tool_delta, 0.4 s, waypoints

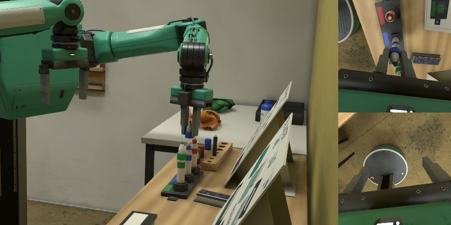R -250 197 1195, 0 100 0, -59 0 -81, 110. L 69 299 1315, 0 100 1, 82 0 -57, 23. Base. Camera 453, 1 19 98, 100 -4 0

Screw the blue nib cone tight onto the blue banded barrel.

R500500500 L489505503500499483494
